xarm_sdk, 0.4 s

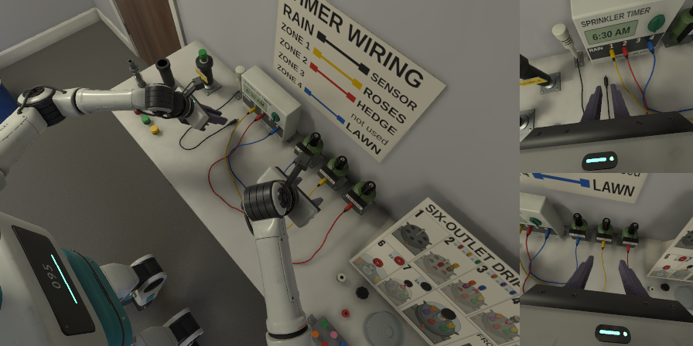R 636 -119 191, 58 2 -82, 4 -100 0, 61. L 637 267 73, 59 -2 -81, -2 -100 1, 21. Base. Camera 369 -241 875, 28 31 -91, 77 -63 2
right.set_servo_cartesian([636.1, -119.2, 191.5, 179.9, -35.4, 2.2])
right.set_gripper_position(406)
left.set_servo_cartesian([636.9, 266.6, 73.3, 179.6, -36.3, -1.1])
left.set_gripper_position(142)
base.move(0.0, 0.0, 0.0)

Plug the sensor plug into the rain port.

right.set_servo_cartesian([636.3, -119.2, 191.3, 179.9, -35.5, 2.2])
left.set_servo_cartesian([671.5, 267.1, 32.2, 179.7, -36.2, -2.8])
